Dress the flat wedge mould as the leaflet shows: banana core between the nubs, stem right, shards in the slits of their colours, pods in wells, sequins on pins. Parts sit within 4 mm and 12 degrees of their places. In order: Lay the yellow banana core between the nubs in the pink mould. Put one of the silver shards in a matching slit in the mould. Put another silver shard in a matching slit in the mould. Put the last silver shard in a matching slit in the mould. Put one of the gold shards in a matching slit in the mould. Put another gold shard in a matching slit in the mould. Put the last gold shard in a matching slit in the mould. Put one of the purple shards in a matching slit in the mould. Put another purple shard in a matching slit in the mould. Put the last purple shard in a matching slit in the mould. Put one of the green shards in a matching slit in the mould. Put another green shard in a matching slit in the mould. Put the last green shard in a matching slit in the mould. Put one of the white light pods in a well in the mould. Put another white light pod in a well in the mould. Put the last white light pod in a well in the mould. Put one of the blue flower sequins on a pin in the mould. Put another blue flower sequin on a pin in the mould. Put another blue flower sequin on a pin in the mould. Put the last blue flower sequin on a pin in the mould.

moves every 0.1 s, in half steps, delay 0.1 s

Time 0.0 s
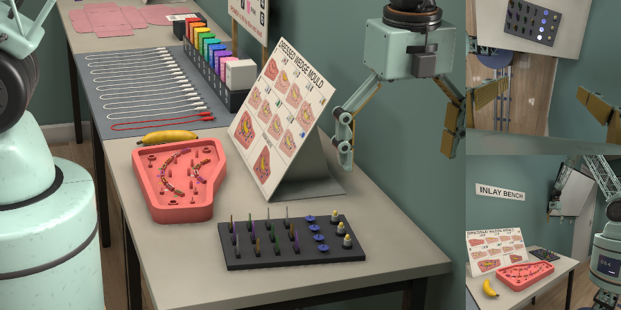C525 R567638540500600500596500526176e493461536

hold
B496500500
B486500500
B473500500
B460500500
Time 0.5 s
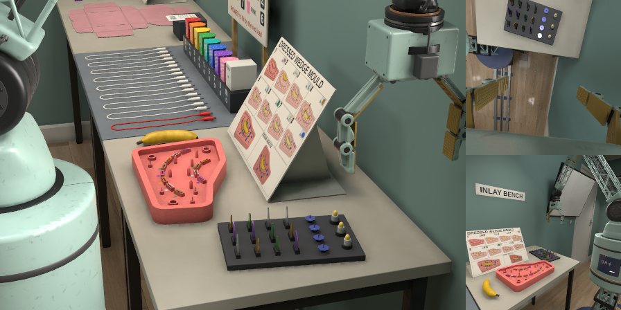C525 R568638537500600499596500526176e493461534

B451500500
B445500500
B442500500
B443500500
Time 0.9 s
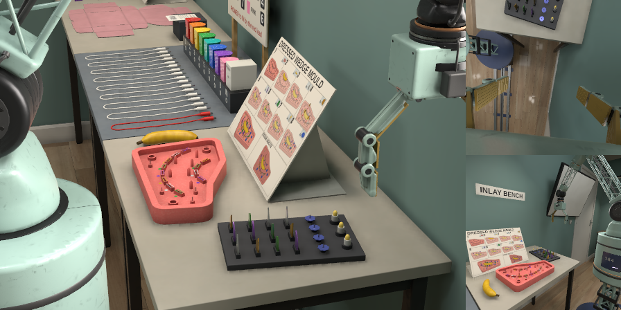C525 R573638516500600500596500526176e499461515

B448500500
B456500500
B466500500
B479500500
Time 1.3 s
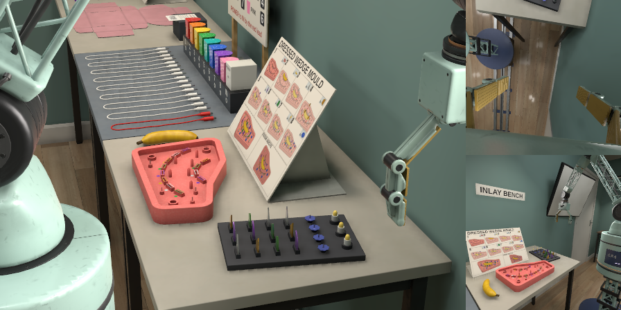C525 R579638497500600500596500526176e505461492

hold
hold
hold
hold
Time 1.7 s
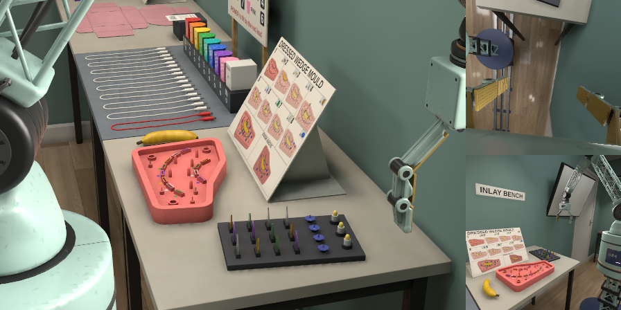C525 R580638492500600501596500526176e506461487

hold
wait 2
R500508500e500508500
R500520500e500520500
R500534500e500534500
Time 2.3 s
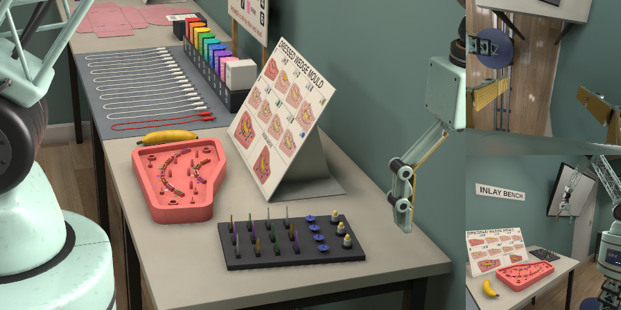C525 R580638492500600500596500526176e506462488

R500544500e503542499
R500554500e507548499
R500552500e506546501
R500544500e502542501
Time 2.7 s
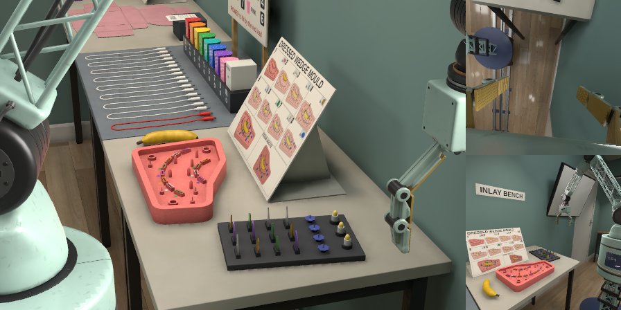C525 R580648492500600500596500526176e507470488

R500536500e496538500
R500540500e498540499
R500540500e498540499
R500538500e498540499
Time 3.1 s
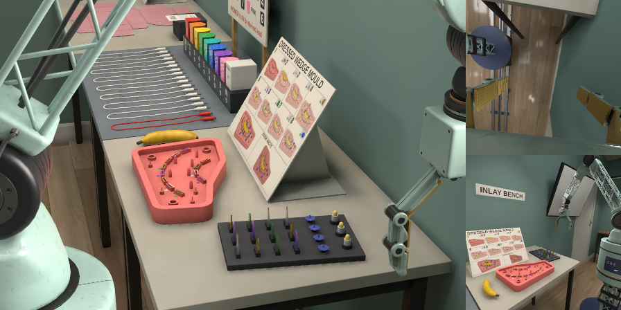C525 R580657492500600500596500526176e507479488

R500540500e500542500
R500544500e500542500
R500542500e500542500
R500538500e498540499
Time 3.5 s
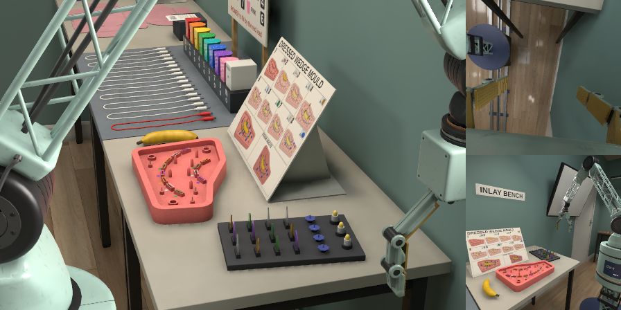C525 R580665492500600500596500526176e507488488

R500538500e498540499
R500534500e494538499
R500522500e491528500
hold
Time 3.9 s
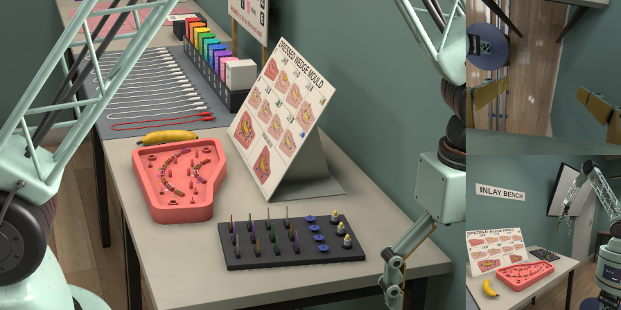C525 R580674492500600500596500526176e507497488

hold
hold
hold
hold
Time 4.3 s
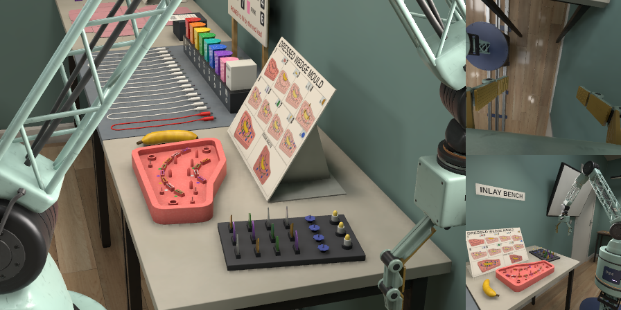C525 R580675492500600500596500526176e506498488

R488502519500504500460
R477502542500508500460
R465502570500514500460
R456500588500518500460
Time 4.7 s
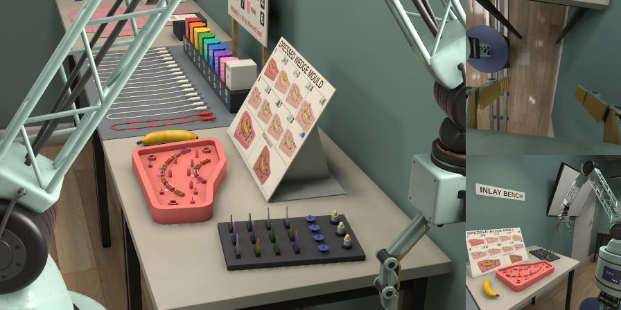C525 R578675494500600500597500524168e505498490

R449502597500520500460
R449502597502520501460
R449502597504520502460
R448502599504522502460
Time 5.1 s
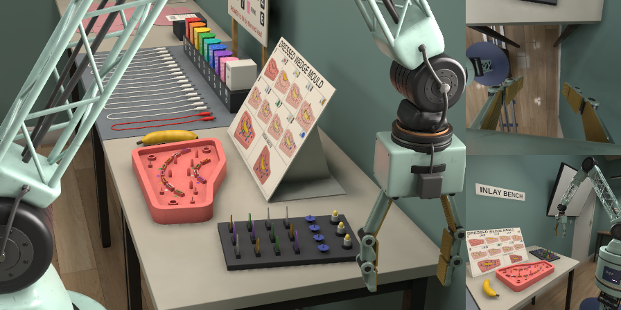C525 R569676513501600499599499511111e499496501

R446502598504522502466
R449502597504520502500
R449500597504520502500
R448502599505520503500
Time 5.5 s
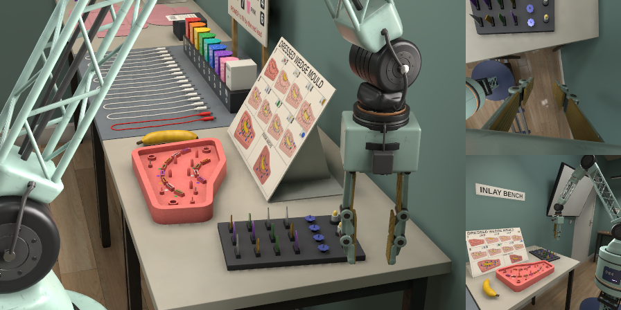C525 R558676534501600498600499494056e493494513

R448504599505520503500
R447502597505520503500
R449502597504522504500
R449502597503522504500
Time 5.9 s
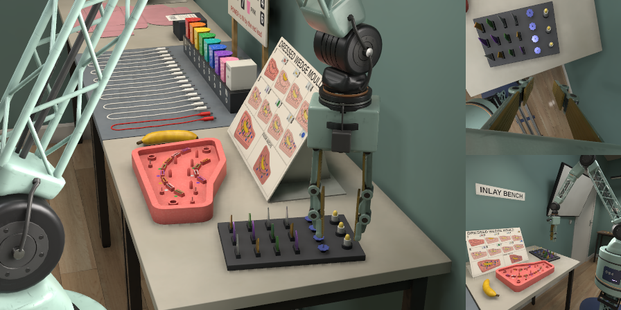C525 R545676558501600498597498477056e487494525

R448504599504520502500
R448502599505520503500
R451502598505520503500
R451502598505520503500
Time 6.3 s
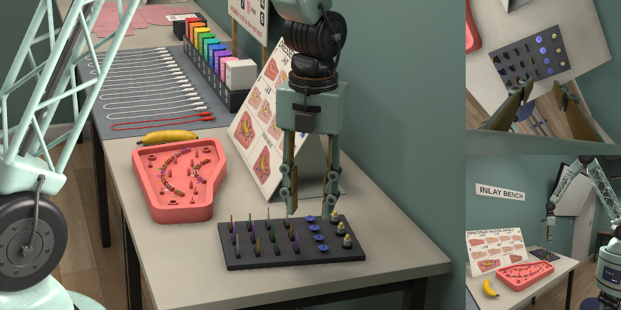C525 R534677579501600498592498461056e481496537

R448502599505522503500
R448502599505522503500
R448504599504520502500
R450502600504520502500
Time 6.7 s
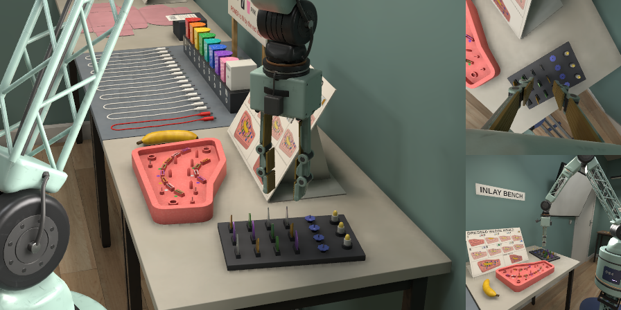C525 R523677600501600498585498447056e475498549

R448504599505520503500
R448504599505520503500
R450502600504522502500
R450502600504522502500
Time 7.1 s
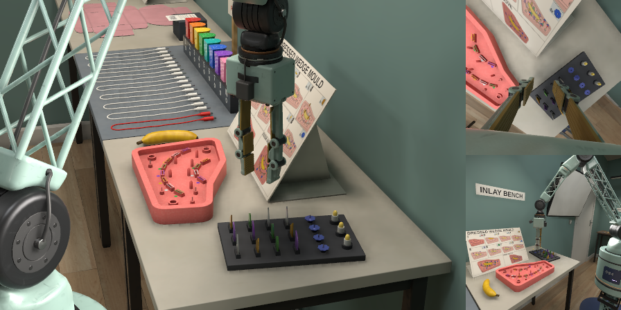C525 R512678622501600499575498434056e469502561

R448502599505520503500
R449502597505520503500
R451504598504522502500
R450504600504522502500
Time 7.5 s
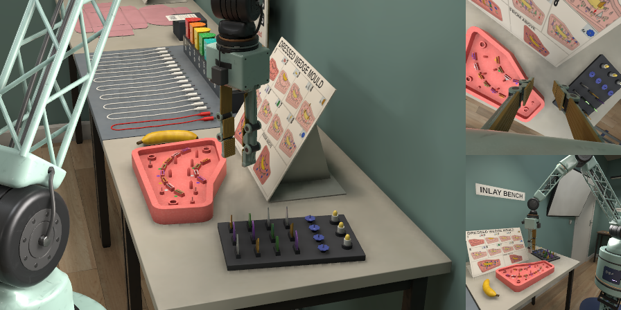C525 R502678640501600499565498424056e463507573

R448502599504520502500
R448502599504520502500
R448504599505520503500
R451504598505520503500
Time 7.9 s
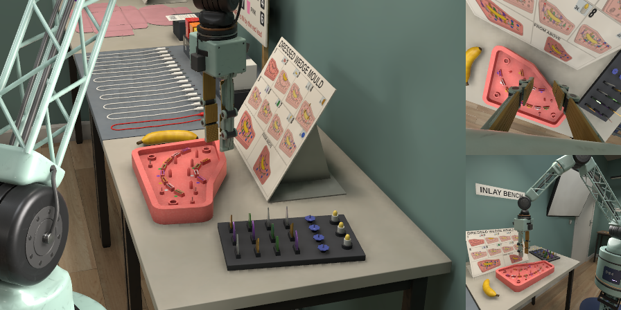C525 R490678664501600498550498413056e457514585

R451502598504520500500
R450502600504522500500
R448504599504522500500
R451504598504520502500
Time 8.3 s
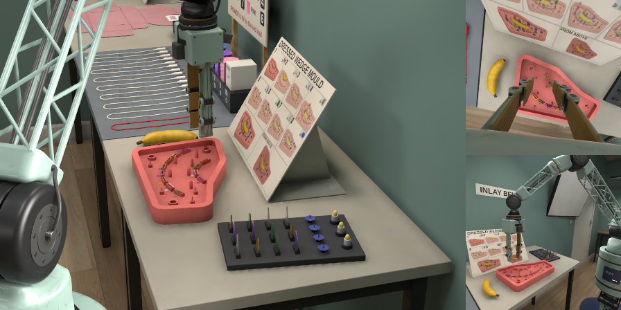C525 R479679686501600498535498407056e451523596

R450504600504520502500
R451504598504520500500
R449504597504520500500
R453508595504520500500
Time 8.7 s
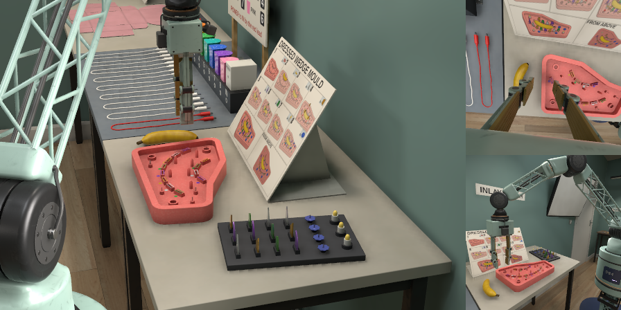C525 R468679707500600498520498402056e445536609

R461522579506512501500
R471536557506504501500
R487540531
R496538512
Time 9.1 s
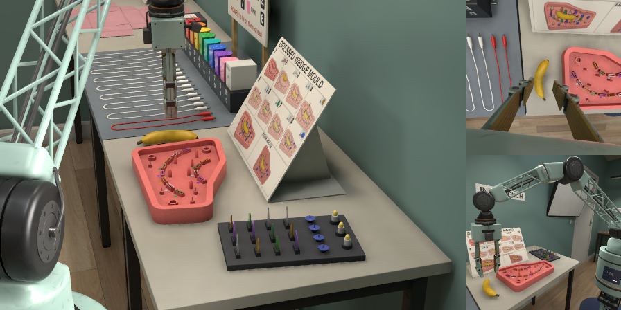C525 R459683723501600498510498401056e440549619

R502522501504500502500
hold
hold
hold
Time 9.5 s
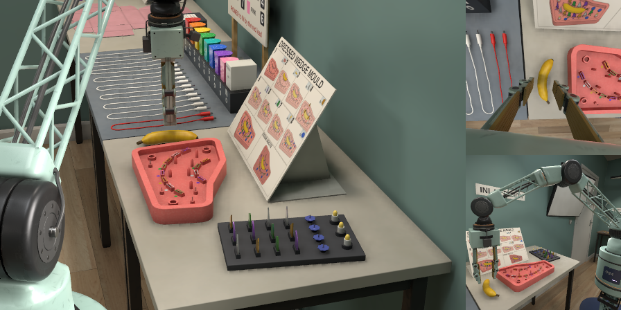C525 R458689725500600499510499401056e440552621

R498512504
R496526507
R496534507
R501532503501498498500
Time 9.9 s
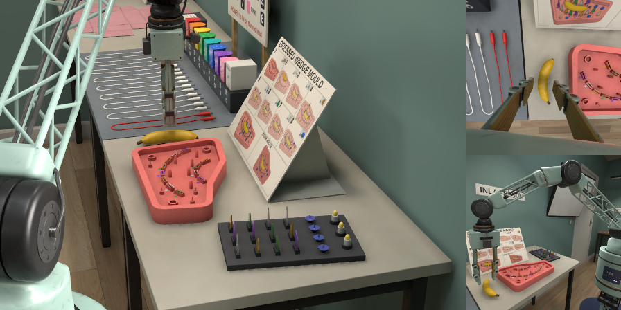C525 R458691726500600500510500401056e440554622

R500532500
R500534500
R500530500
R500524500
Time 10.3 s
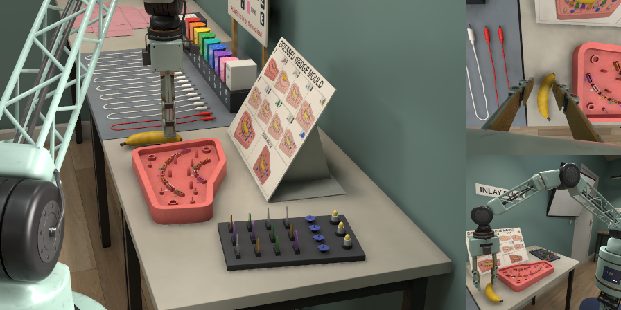C525 R458698726500600500511500401056e440557624

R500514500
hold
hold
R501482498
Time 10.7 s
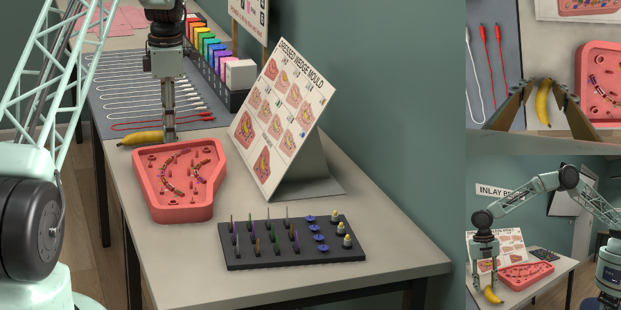C525 R458701726500600500511500401056e440559625

R501464498
R500444500
R497440501
R486448497499496502500
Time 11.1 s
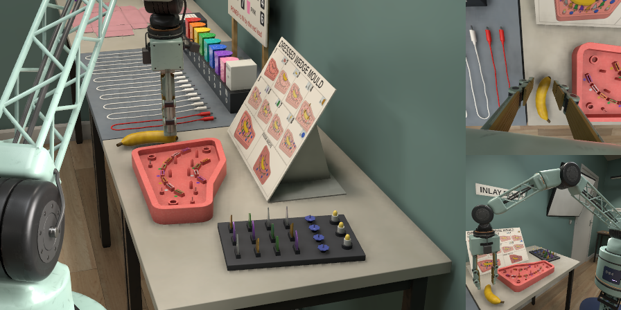C525 R458694726501600501511500401056e440555622

R471466495499492502500
R452488494498490499500
R442502491498490499500
R454512493
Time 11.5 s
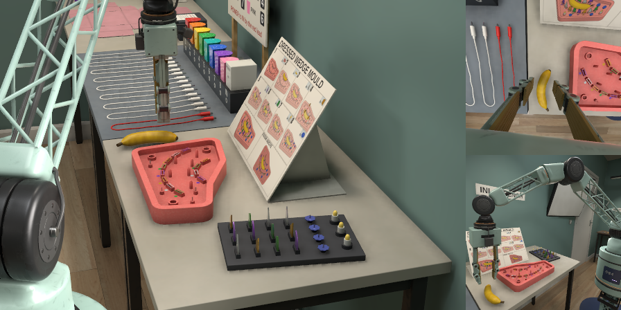C525 R452686725500600501516501401056e437549620

R478512496500498500500
R491512500
R496506500
hold
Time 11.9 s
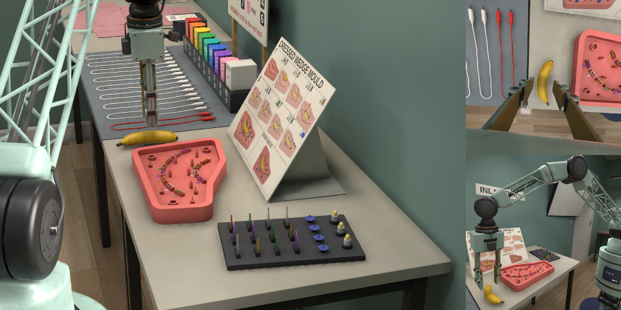C525 R445689724501600500519500402056e433549620

R500500500
hold
hold
R495512502
R491526504500498500500
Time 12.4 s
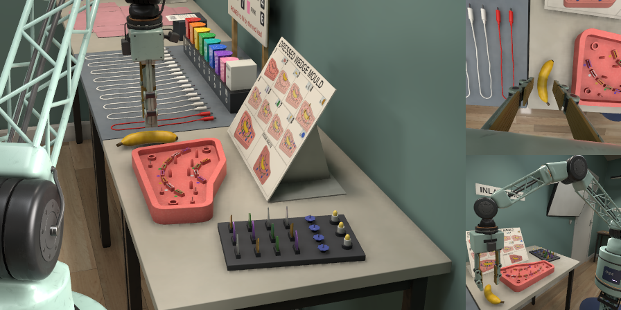C525 R445689724500600500519500402056e433549620

R491534504
R496532503
R500530500
R500532500
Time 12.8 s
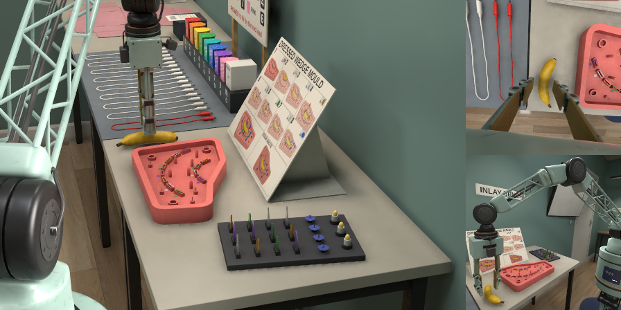C525 R444695725500600500520500402056e432553622

R500530500
R500524500
R500512500
hold
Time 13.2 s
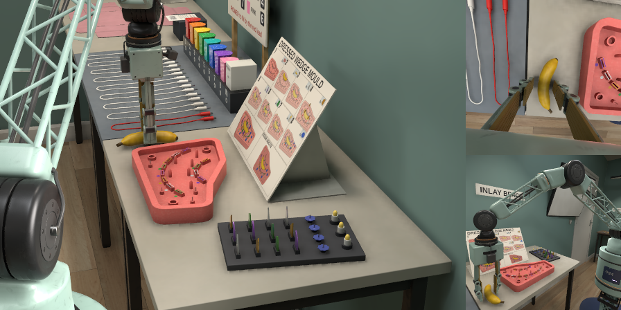C525 R444702725500600500520500402056e432556624

R500500500
hold
R500500500500500500460
R500498500500500500460
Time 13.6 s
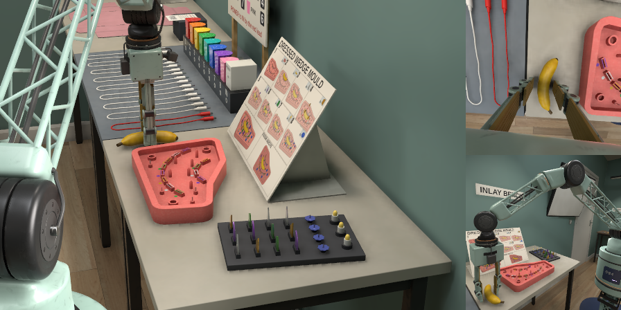C525 R444702725500600500520500402056e432556624

R500500500500500500460
R500500500500500500460
R500500500500500500464
hold
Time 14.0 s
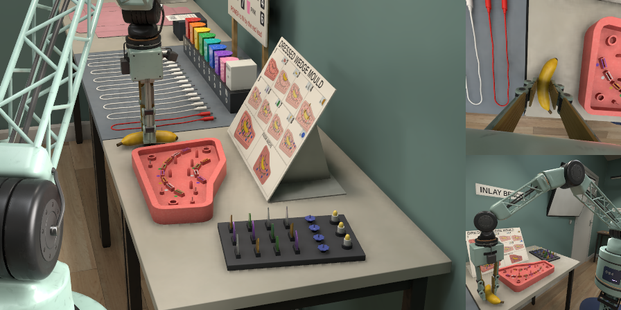C525 R444702725500600500520500402034e432556624

hold
hold
R500480500
R500456500
R500430500
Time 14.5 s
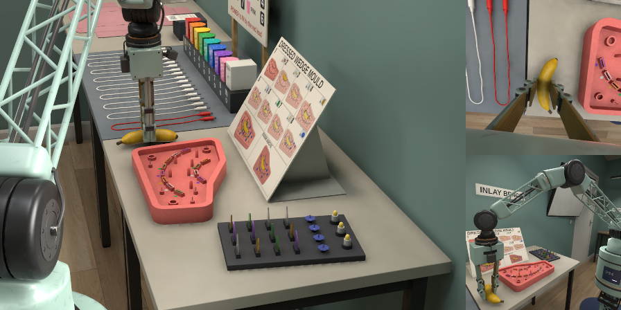C525 R444700725500600500520500402034e432555624

R501424498497498501500
R505430489497486501500
R509448478497472501500
R516468463499466502500
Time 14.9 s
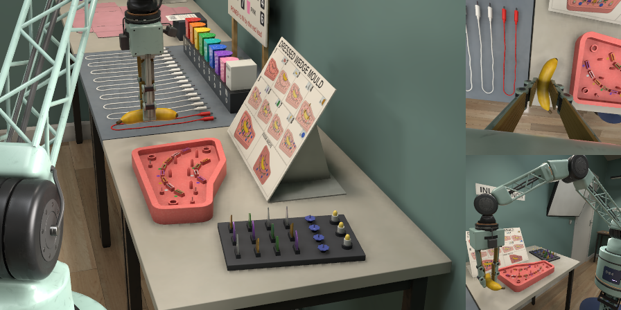C525 R444685723500600500527500404034e432547619

R521480453500466500500
R523490449498466499500
R522494446496464498500
R524498447496464500500
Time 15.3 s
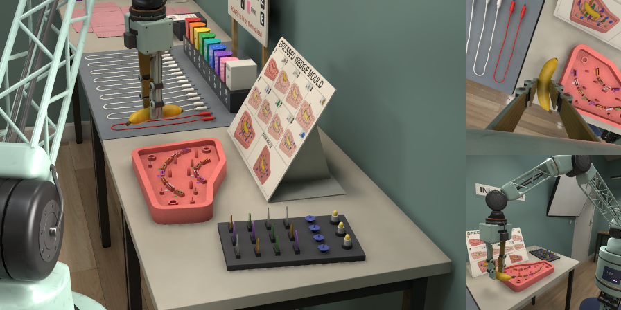C525 R449681713500600501551501414034e434537612

R524498447497466501500
R522498446497466501500
R522500446498464499500
R525498445496464498500
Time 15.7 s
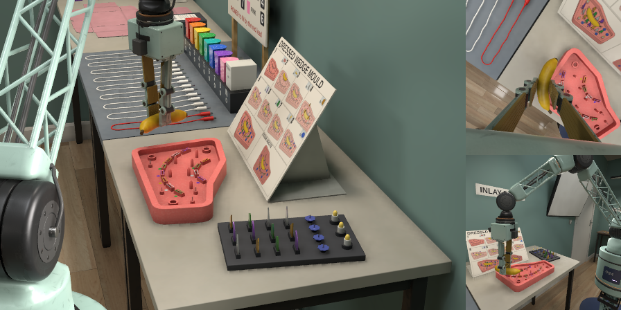C525 R454681702500600501573501431034e437530606

R522498446496466498500
R521498448497466501500
R522500446497466501500
R525500445497464501500
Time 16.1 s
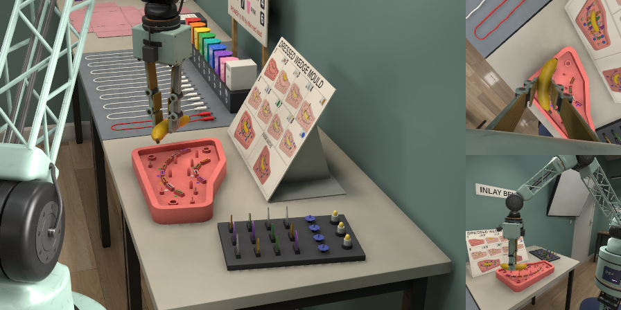C525 R459681690500600501588501453034e440524599

R522498446498464499500
R523498449498466499500
R523498449496468498500
R522506451496474498500
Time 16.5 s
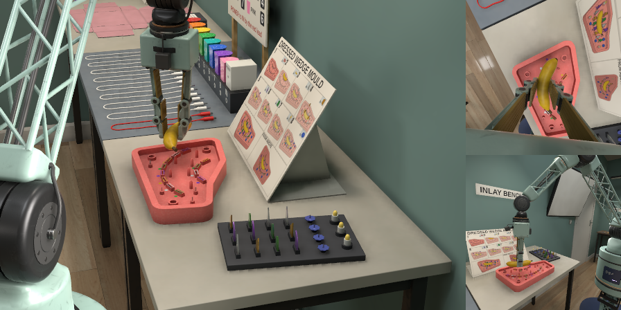C525 R464681679500600501598501478034e443518593

R518514455498484499500
R514522467
R510530480498498499500
R504534493
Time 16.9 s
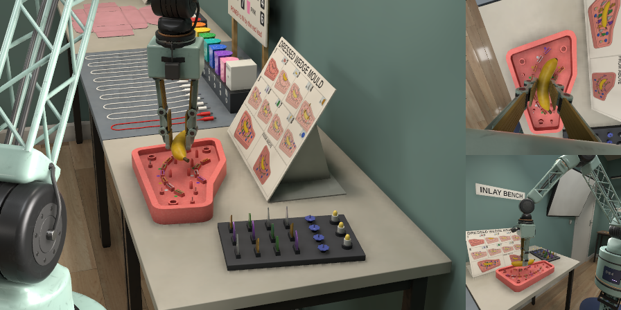C525 R467684670500600501599500489034e446515589

R501528498
R498514499
R498504499
hold
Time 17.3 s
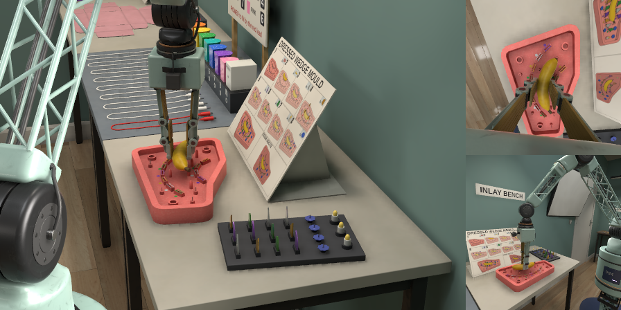C525 R468689670500600500599500489034e446518592

hold
R502506501
R502512501499502502500
R500520500
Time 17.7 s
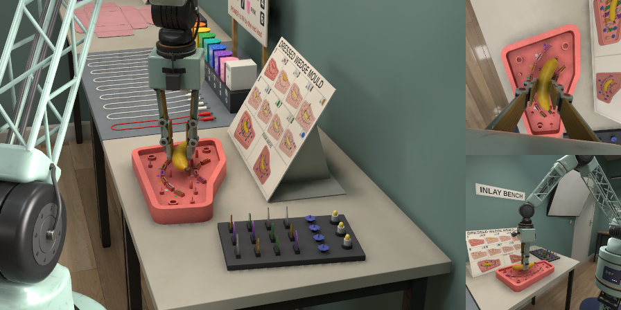C525 R468690670500600500599500489034e446518592

R500520500
R499520502
R500516500
R500514500501500498500
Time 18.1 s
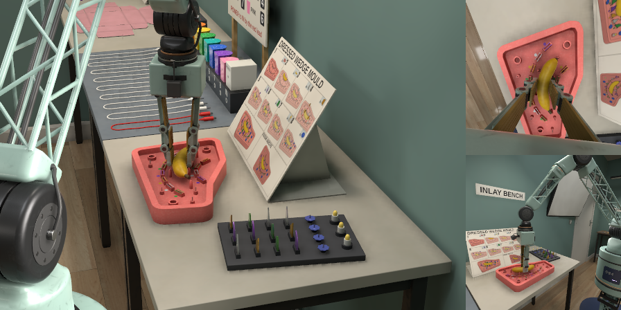C525 R468695670499600500599501488034e447521595

R500510500
hold
hold
R500502500499500502515
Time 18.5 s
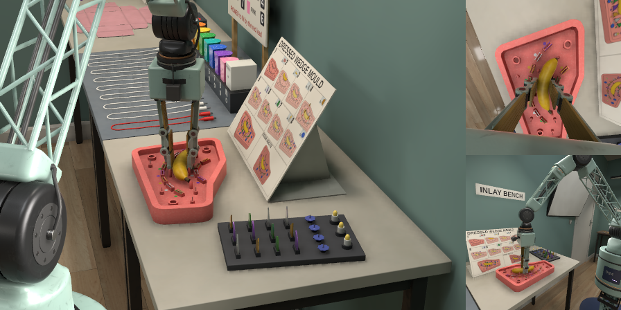C525 R468696670500600500599500488034e447522596

R500502500500500500514
hold
hold
hold
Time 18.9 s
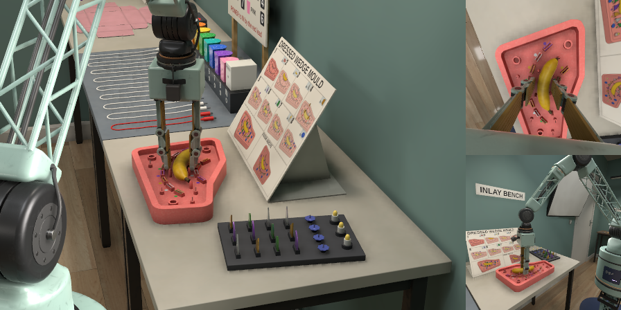C525 R468696670500600500599500488048e447522596

hold
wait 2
R500480500
R501456498
R507430490500498500500
